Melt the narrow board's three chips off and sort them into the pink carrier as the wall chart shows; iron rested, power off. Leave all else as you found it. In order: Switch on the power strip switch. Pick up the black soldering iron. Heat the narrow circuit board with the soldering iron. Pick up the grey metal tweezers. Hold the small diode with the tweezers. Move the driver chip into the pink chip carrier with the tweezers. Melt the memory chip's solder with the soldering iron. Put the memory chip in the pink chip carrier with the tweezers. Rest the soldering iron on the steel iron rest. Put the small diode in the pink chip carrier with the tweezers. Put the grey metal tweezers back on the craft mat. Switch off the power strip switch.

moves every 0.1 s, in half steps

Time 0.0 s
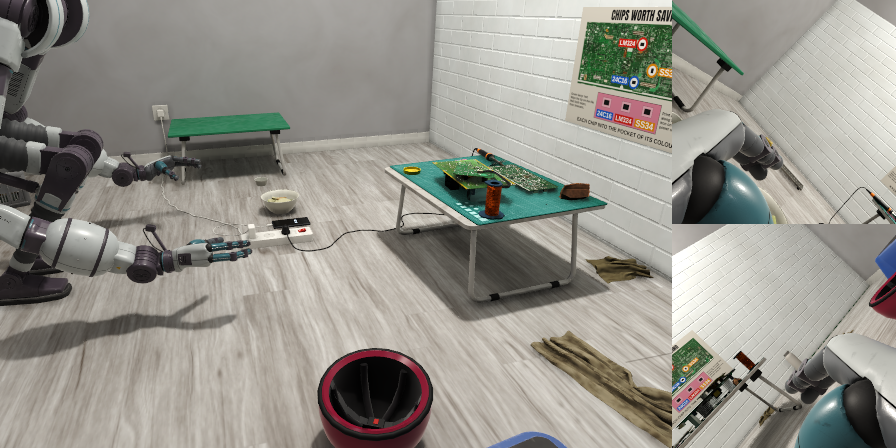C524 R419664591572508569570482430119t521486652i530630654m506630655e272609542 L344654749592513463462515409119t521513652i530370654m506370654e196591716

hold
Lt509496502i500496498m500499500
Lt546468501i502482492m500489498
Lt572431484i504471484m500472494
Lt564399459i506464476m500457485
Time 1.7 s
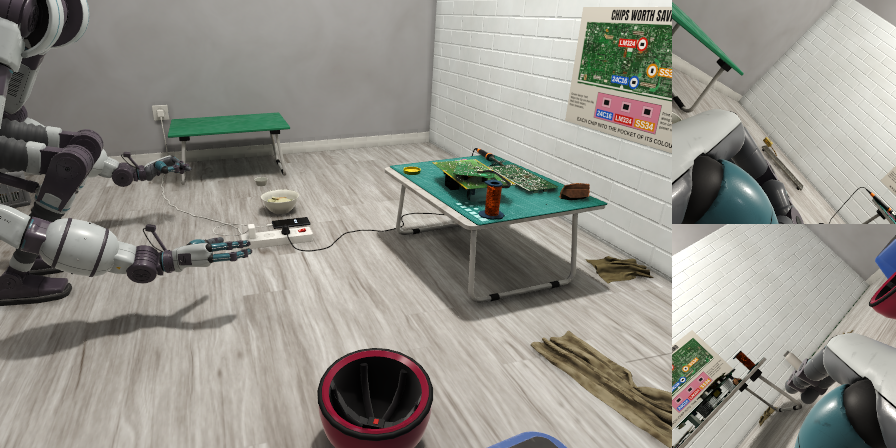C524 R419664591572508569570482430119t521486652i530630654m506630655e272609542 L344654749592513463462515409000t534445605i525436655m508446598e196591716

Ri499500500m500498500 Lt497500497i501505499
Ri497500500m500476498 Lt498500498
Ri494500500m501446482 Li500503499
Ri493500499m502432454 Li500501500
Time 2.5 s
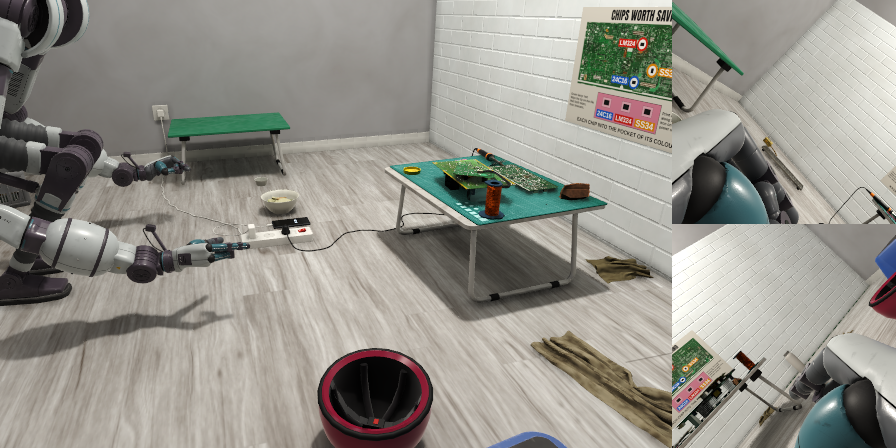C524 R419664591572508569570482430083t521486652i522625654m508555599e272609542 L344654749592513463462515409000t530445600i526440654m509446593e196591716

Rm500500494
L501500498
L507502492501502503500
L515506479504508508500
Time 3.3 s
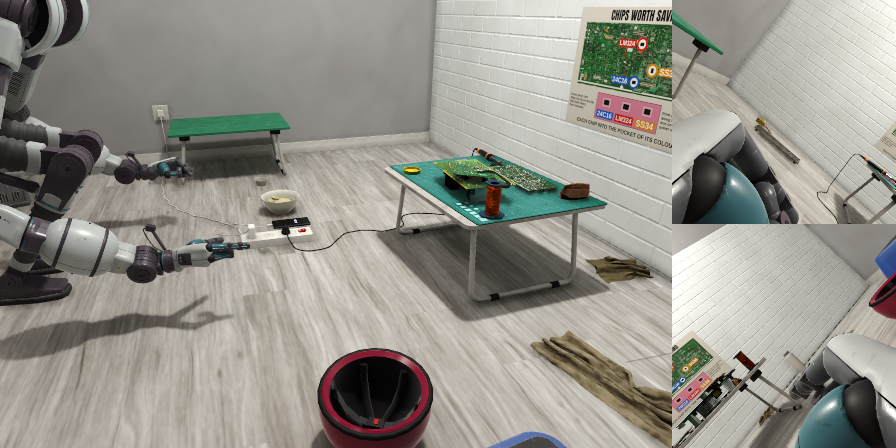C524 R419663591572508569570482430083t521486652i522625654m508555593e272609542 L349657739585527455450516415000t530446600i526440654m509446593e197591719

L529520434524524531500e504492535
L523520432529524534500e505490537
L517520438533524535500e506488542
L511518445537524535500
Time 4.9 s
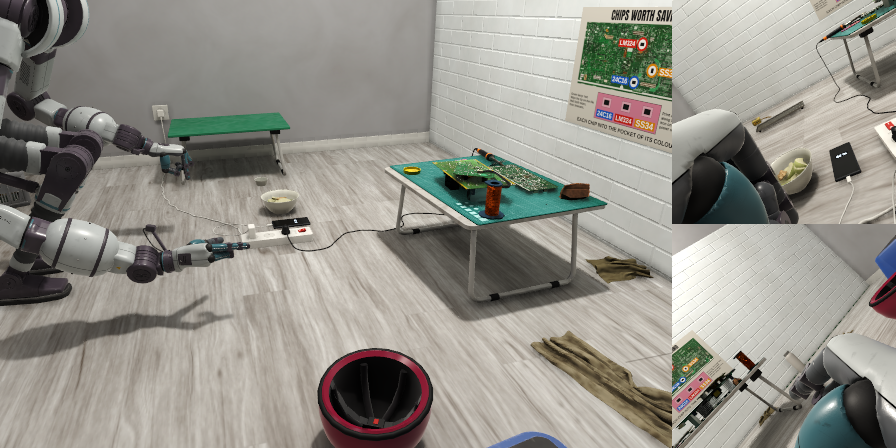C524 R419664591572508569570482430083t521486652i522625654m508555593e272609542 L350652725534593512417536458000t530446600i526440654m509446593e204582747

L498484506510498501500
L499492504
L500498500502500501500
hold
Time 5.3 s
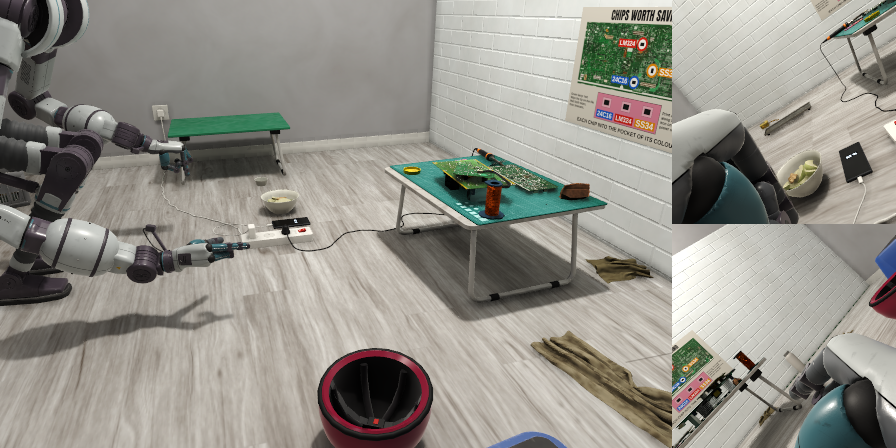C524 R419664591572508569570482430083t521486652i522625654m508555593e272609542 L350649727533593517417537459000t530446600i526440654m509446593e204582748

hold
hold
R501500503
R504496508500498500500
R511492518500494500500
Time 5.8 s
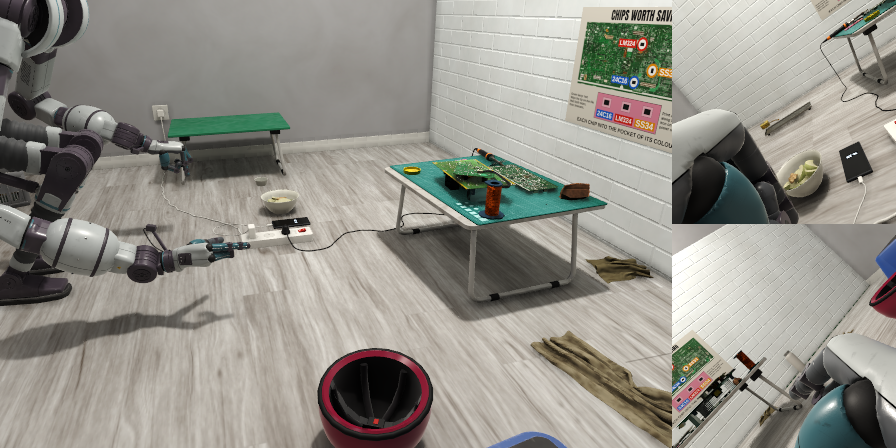C524 R420663591571508570570482431083t521486652i522625654m508555593e272609542 L350649726533593517417537459000t530446600i526440654m509446593e204582747

R518486529500492500500
R523480541500490500500
R527474555502486501500
R530468564502482501500
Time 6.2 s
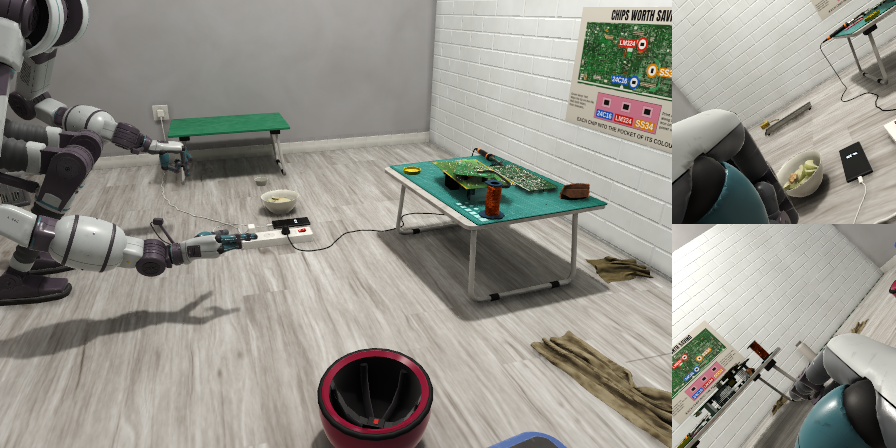C524 R424659600566508575575483436083t521486652i522625654m508555593e277610541 L350649726533593517417537459000t530446600i526440654m509446593e204582747

R534462573500478500500
R533458582498476499500e549502490
R533454590496474501500
R531450596496472501500
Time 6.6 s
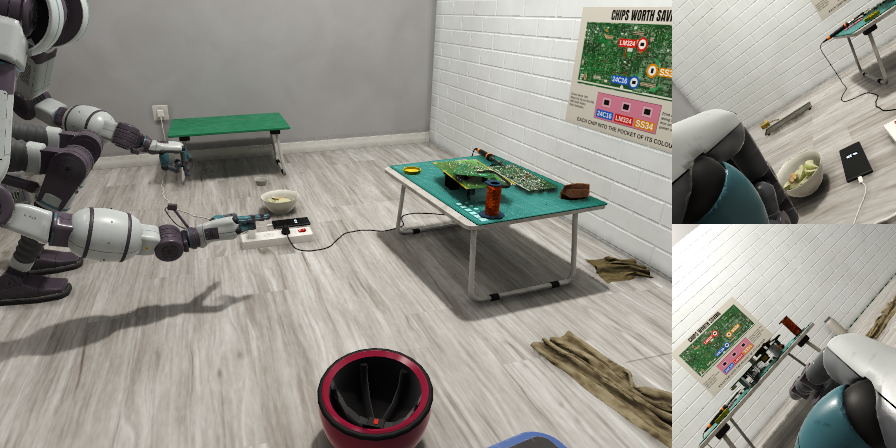C524 R430651617553509584584482449083t521486652i522625654m508555593e287610539 L350649726533593517417537459000t530446600i526440654m509446593e204582747

R530444599493470502500
R522444603491470501500
R516440603489470501500e574492484
R510442602487468502500e579488483
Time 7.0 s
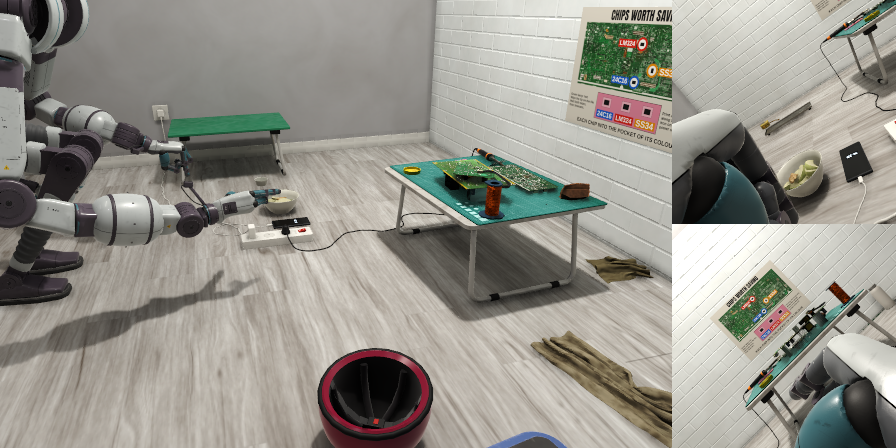C524 R435640639535513593593481468083t521486652i522625654m508555593e302609536 L350649726533593517417537459000t530446600i526440654m509446593e204582747

R507442599485468502500
R500444594483470501500
R494448586479472502500
R488452578477472501500
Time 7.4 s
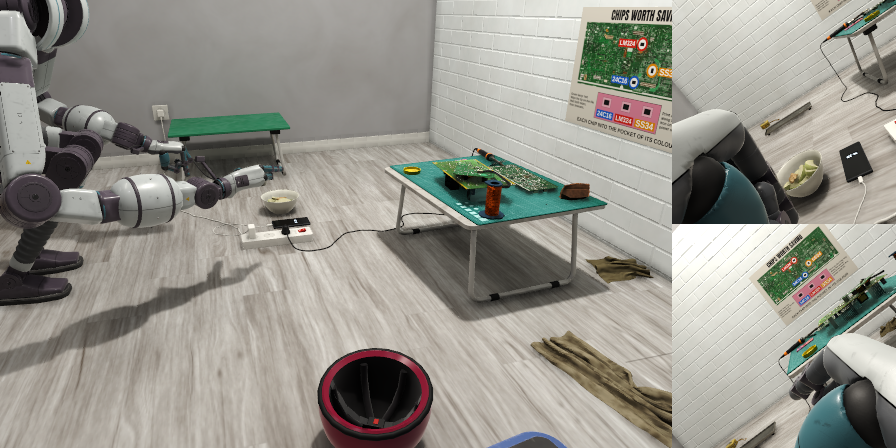C524 R434629659515525596597479490083t521486652i522625654m508555593e319606533 L350649726533593517417537459000t530446600i526440654m509446593e204582747

R485456569475474500500
R482460557473476500500e593454471
R479466546469480499500e594448467
R481470534469482499500e592442468
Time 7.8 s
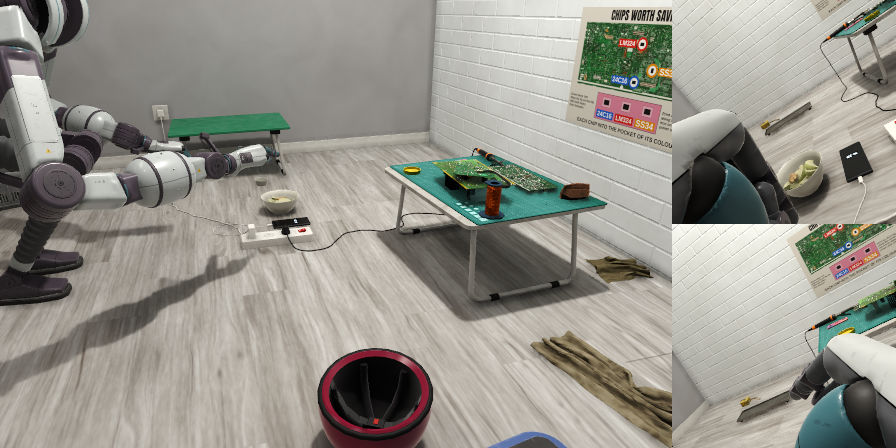C524 R430621671500543590597479510083t521486652i522625654m508555593e337598528 L350649726533593517417537459000t530446600i526440654m509446593e204582747

R483476522467486498500e587440471
R484478510468488496500e583434469
R486482498466492496500e577432470
R489484488466494494500e570430470
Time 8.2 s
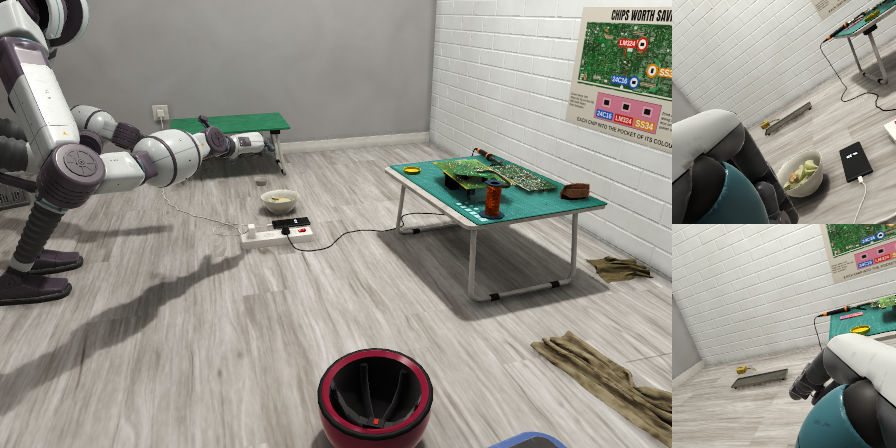C524 R427618674495562578596481522083t521486652i522625654m508555593e352586523 L350649726533593517417537459000t530446600i526440654m509446593e204582747

R492484479468498494500e566430470
R497486470468500494500e560430470
R499486462469504492500e553428473
R503484457471506493500e546428473
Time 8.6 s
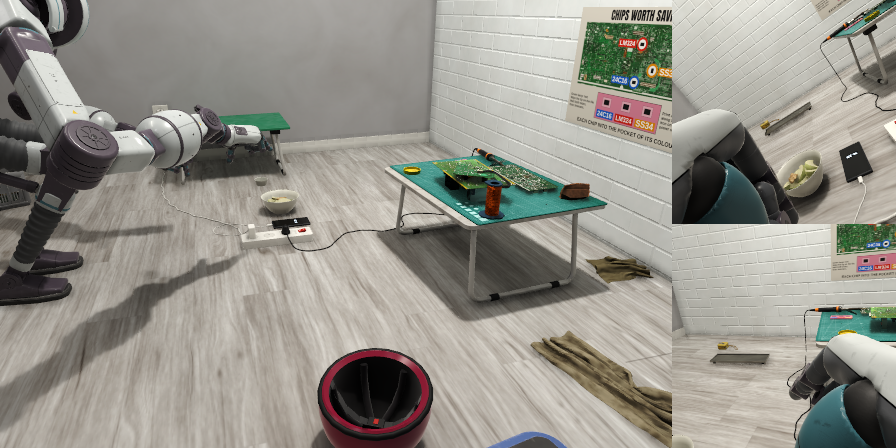C524 R426616667499578562595481525083t521486652i522625654m508555593e364573517 L350649726533593517417537459000t530446600i526440654m509446593e204582747

R505482451473508492500e539432475
R506482447473508492500e535434475
R507482445475510492500e531436476
R507480445478510491500e526440479
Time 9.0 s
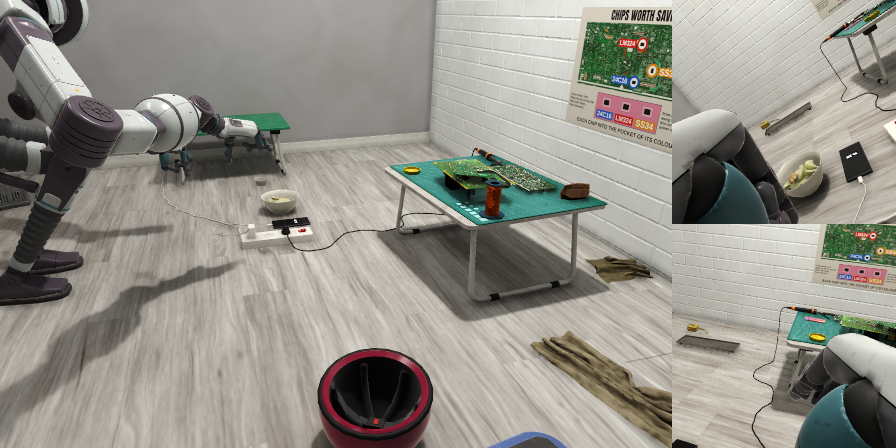C524 R427612655508588547595479522083t521486652i522625654m508555593e371559512 L350649726533593517417537459000t530446600i526440654m509446593e204582747

R509480446480510492500e519444479
R509478446482512492500e515448479
R508478448483512493500e512452481
R507478452486512491500e510456482
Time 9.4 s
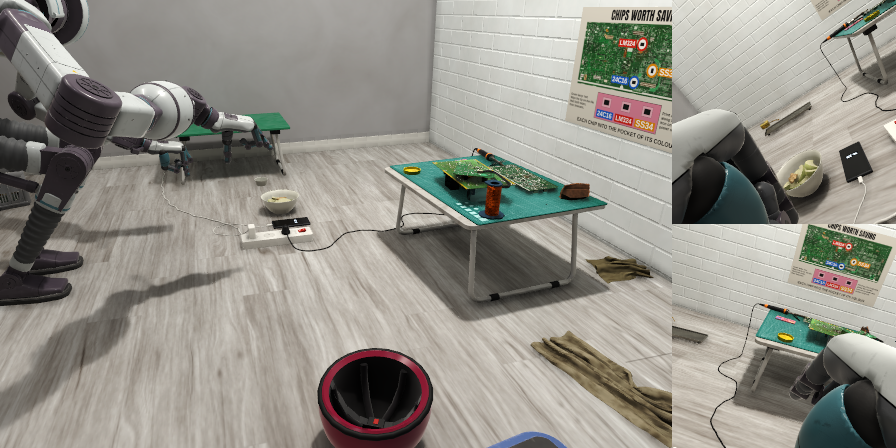C524 R429608643517592534596476517083t521486652i522625654m508555593e374548507 L350649726533593517417537459000t530446600i526440654m509446593e204582747

R506480454488512492500e507460485
R505480458489510494500e504464487
R504482461489508494500e504470489
R503484465491508495500e503474490
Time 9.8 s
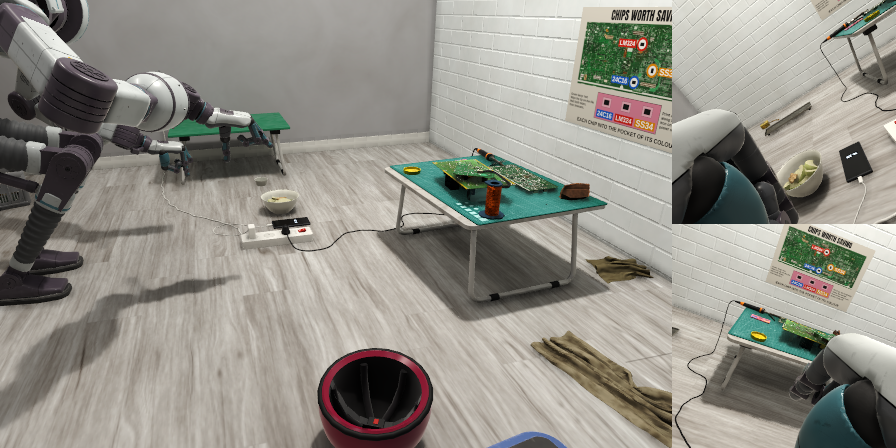C524 R431604634524593526595472512083t521486652i522625654m508555593e374541504 L350649726533593517417537459000t530446600i526440654m509446593e204582747

R503486471493508496500e502478492
R503488478495506496500e502482494
R501492484495504496500e501488496
R502494488496504499500e501492498
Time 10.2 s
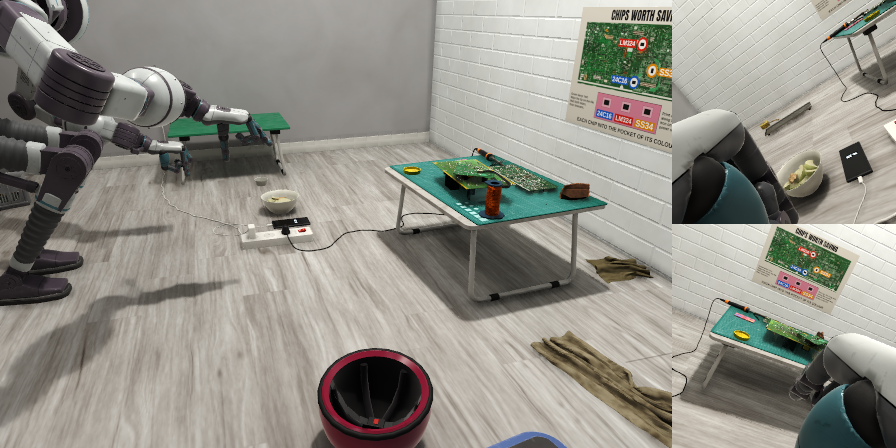C524 R431601629528594521595469509083t521486652i522625654m508555593e374537502 L350649726533593517417537459000t530446600i526440654m509446593e204582747

R502496494498502499500e501496498
Re501498498
R500502500
hold
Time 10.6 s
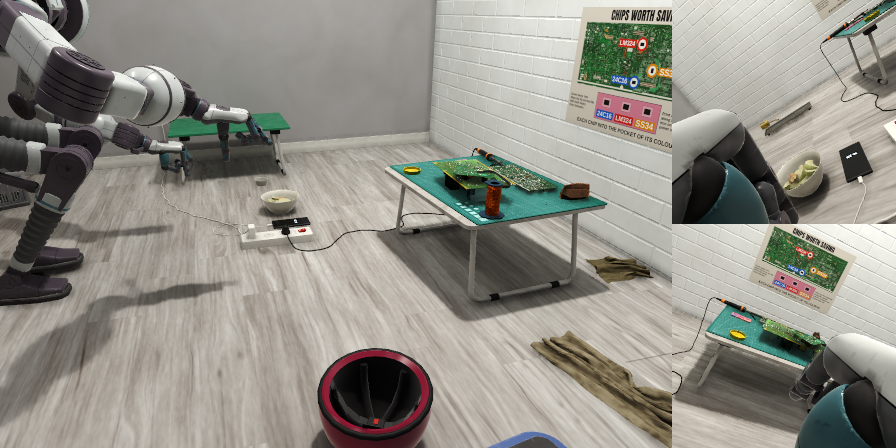C524 R431601628529594520595469508083t521486652i522625654m508555593e374536502 L350649726533593517417537459000t530446600i526440654m509446593e204582747

hold
hold
B502498501
B506494502
B510490503
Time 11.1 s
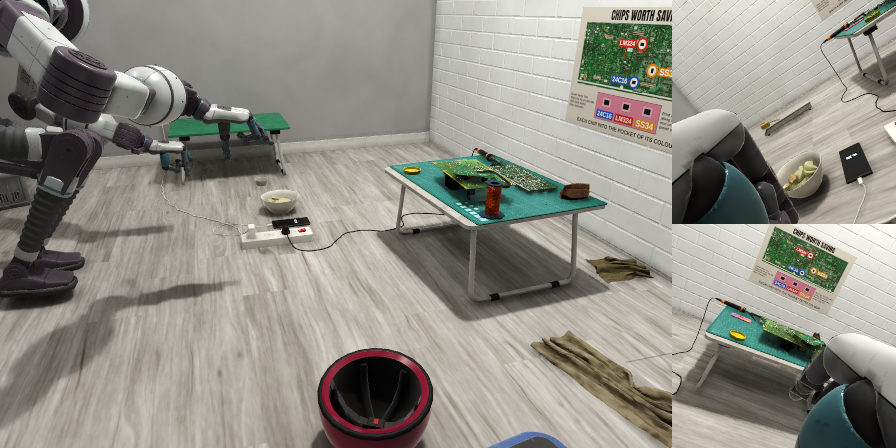C524 R433601627529594520595469508083t521486652i522625654m508555593e376536502 L351649726533593517417538458000t530446600i526440654m509446593e205582747

B513486504
B517483505
B520480506
B523477507
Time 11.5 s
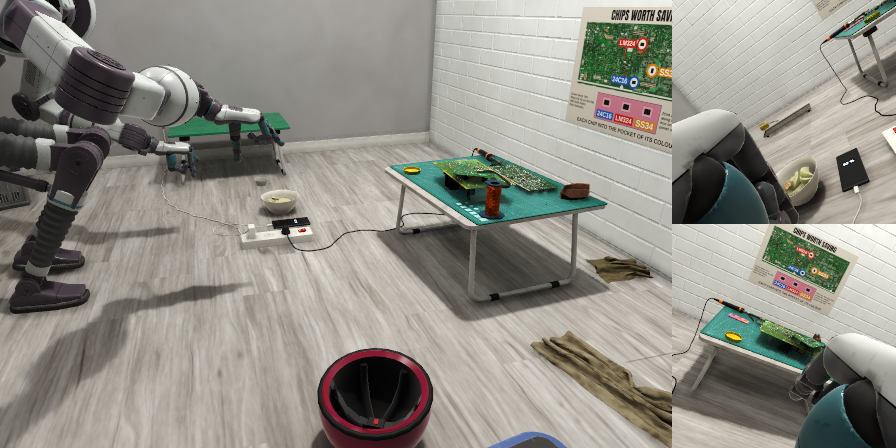C524 R442601625529594520595469510083t521486652i522625654m508555593e386536499 L359649722533593517418537457000t530446600i526440654m509446593e212582741

B526473508
B529471509
L500500500 B532468510
B534466511
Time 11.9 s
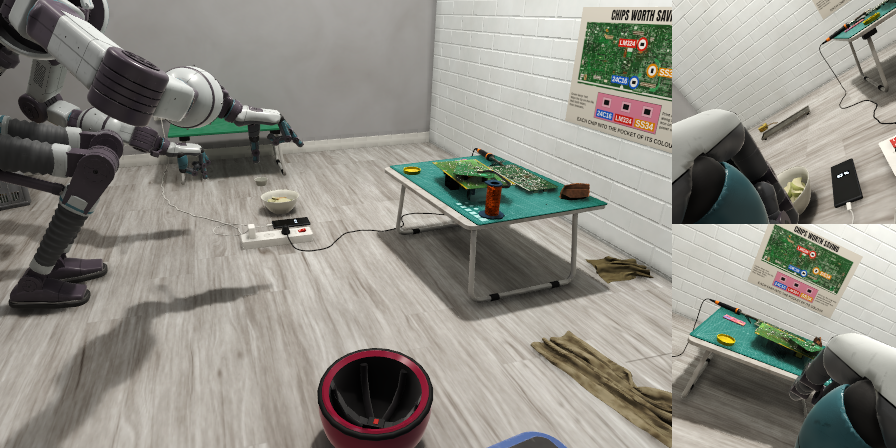C524 R457601622528594521594469512083t521486652i522625654m508555593e403536494 L371649716533593518419537455000t530446600i526440654m509446593e223582732

B536464511
B537463511
B538462512
B539461513
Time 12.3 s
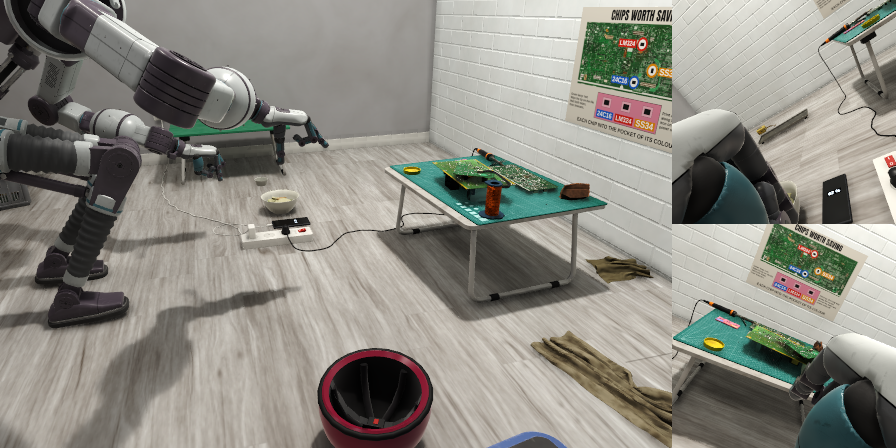C524 R477601618527594522594469516083t521486652i522625654m508555593e427536488 L387649710532593520421537452000t530446600i526440654m509446593e238582720

B540460513
B541460512
B540460512
B540460512
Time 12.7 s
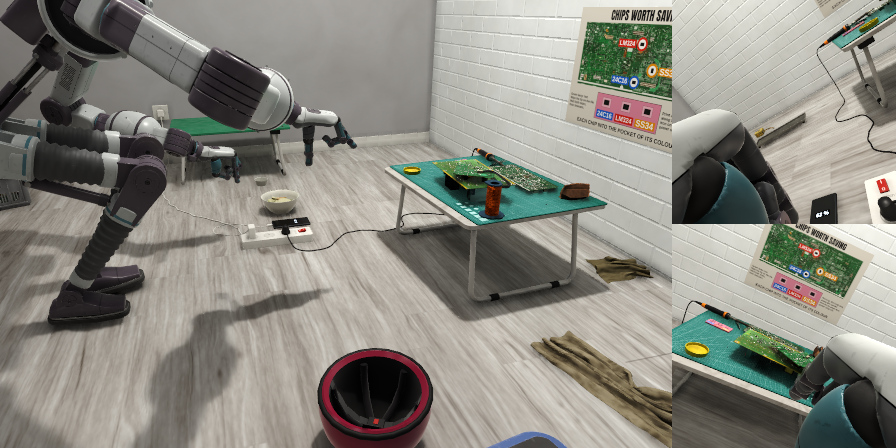C524 R497601614526594523593469519083t521486652i522625654m508555593e452536483 L405649703531593521422537449000t530446600i526440654m509446593e256582708

B539461512
B538462512
B536464511
B534466511
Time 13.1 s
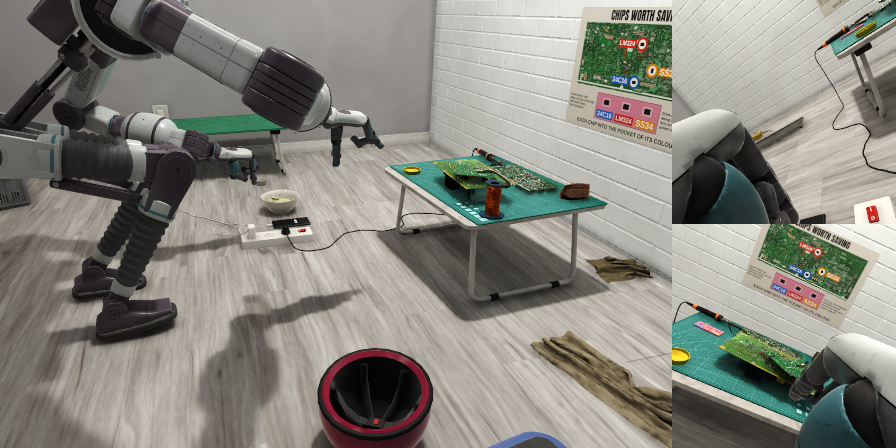C524 R517601612526594524593469522083t521486652i522625654m508555593e476536479 L422649697530593522424537447000t530446600i526440654m509446593e272582697

B532468510
B529471509
B526473508
B524476508
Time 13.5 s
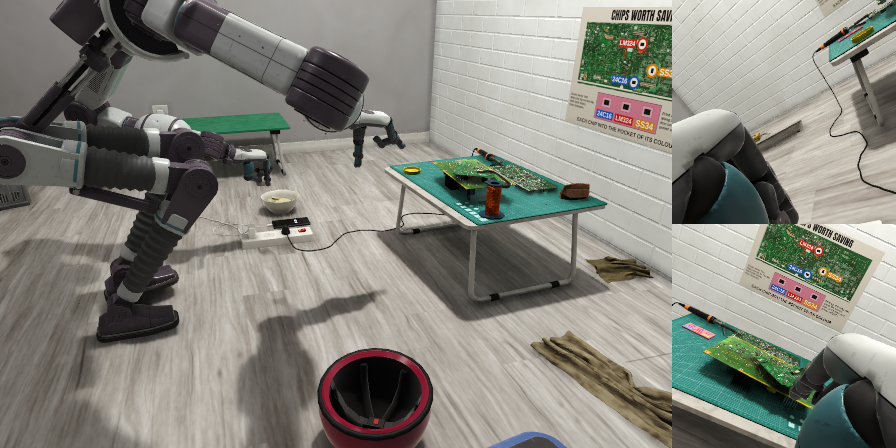C524 R532601610525594525592469524083t521486652i522625654m508555593e496536477 L434649693530593523425537445000t530446600i526440654m509446593e286582689

B521479507
B518483505
B514486504
R498498499 B510489503
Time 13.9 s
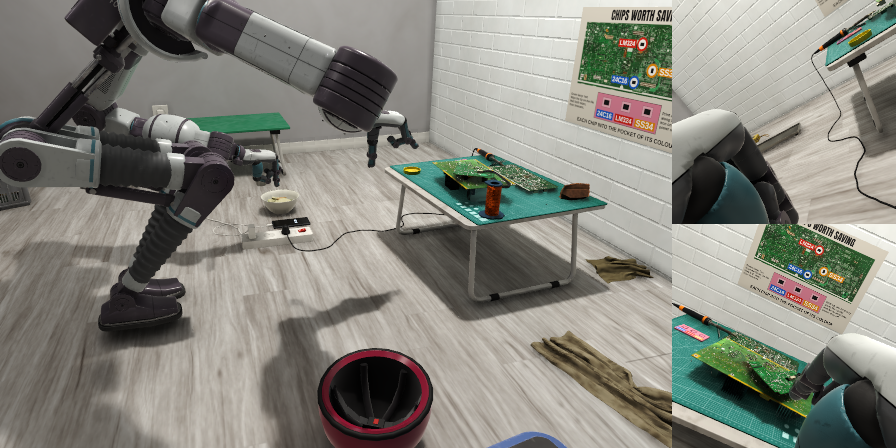C524 R541601610524594525592469526083t521486652i522625654m508555593e507536475 L442649691529593523426537444000t530446600i526440654m509446593e294582685

B506493502
hold
hold
hold
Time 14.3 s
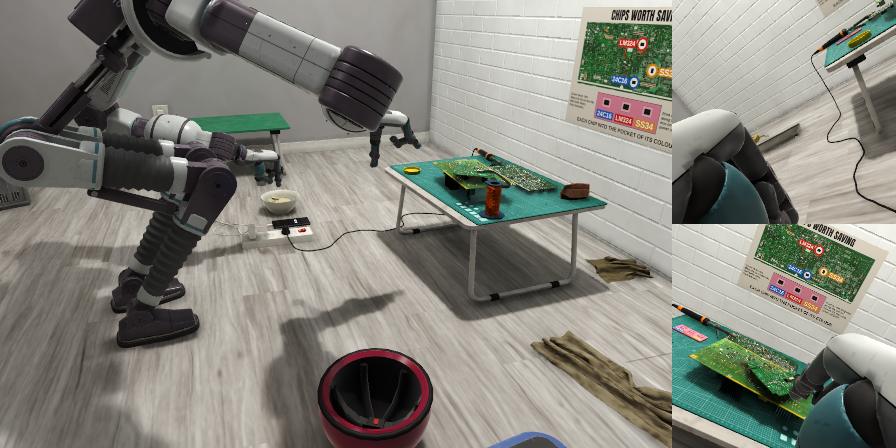C524 R542601610525594525591469526083t521486652i522625654m508555593e510536475 L443649691530593523426537443000t530446600i526440654m509446593e296582683

hold
hold
Rt500503501i499496501 L505512504
Rt500506501i499493500 L510528509
Rt500509501i500490500 L518550516
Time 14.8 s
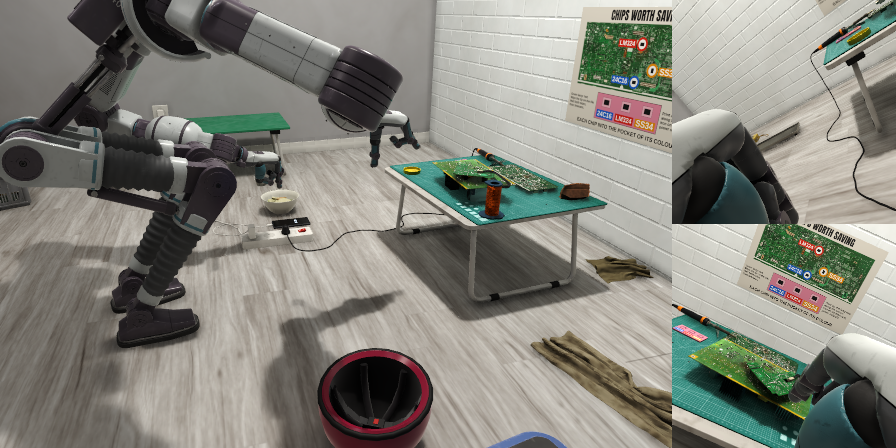C524 R542601610525594525591469526079t522489653i521621655m508555593e510536475 L444652692529593523426537444000t530446600i526440654m509446593e297584683

Rt500511500i500491499 L524566522e534532492
Rt500511500i500492499 L531582527e540538492
Rt500511500i500491500 L533588529e545540489
Rt500511500i500490496 L533592529e547542483
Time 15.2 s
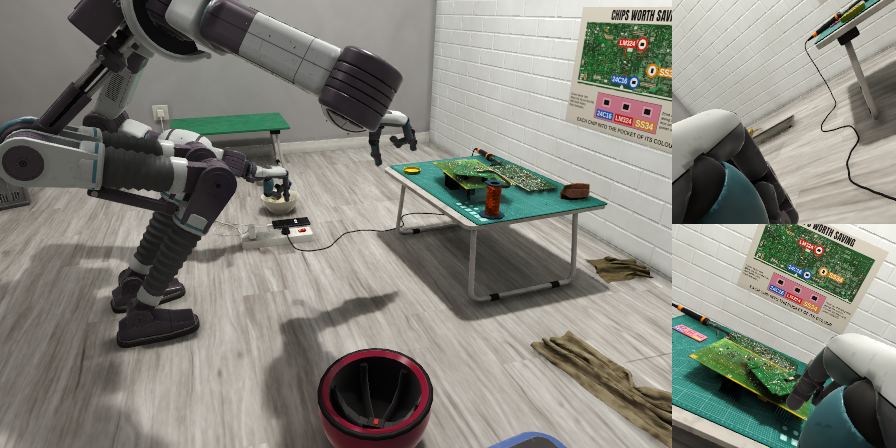C524 R542601610525594525591469526059t522502653i521609654m508555593e510536475 L450668697529593523426537444000t530446600i526440654m509446593e305591680

Rt500510499i501489490 L532590531e549542484
Rt500510494i502489485 L531584529e549540484
Rt502511487i503491485 L528574525e547534485
Rt502511482i502491490 L522556517e536526486
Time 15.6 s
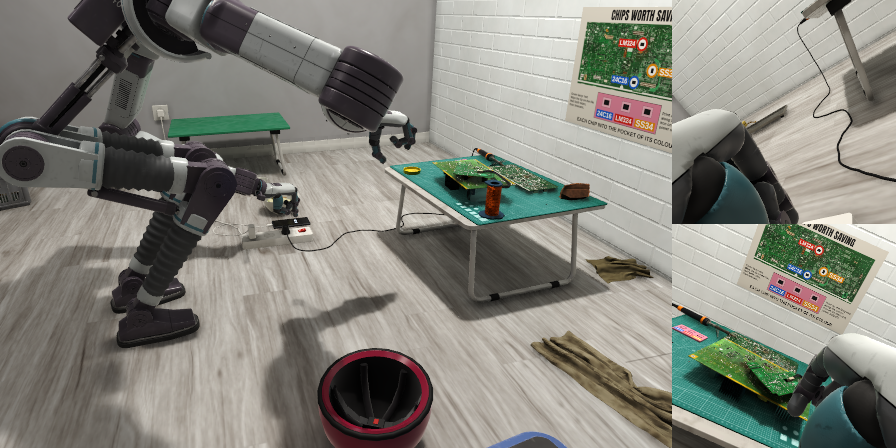C524 R542601610525594525591469526038t522516648i524594640m508555593e510536475 L457686703530593523426538444000t530446600i526440654m509446593e315599677

Ri502491495 L513538512e524518491
Rt500507492i501490499 L506518506e512508495
Rt500508497i501495500 L501506503
Rt500510499i500495500 L500500500
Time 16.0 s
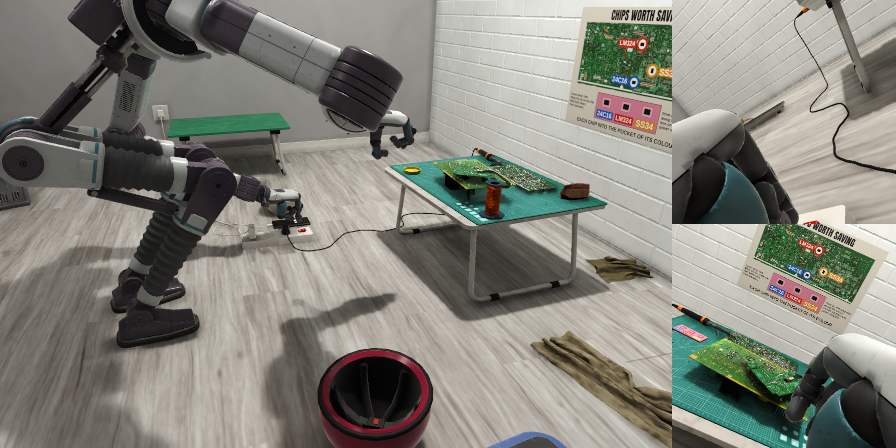C524 R542601610525594525591469526022t524526634i526583635m508555593e510536475 L459691704530593523426538444000t530446600i526440654m509446593e318602676

Ri500496500
Rt500507500
Rt500501500i500498500
Rt500501500
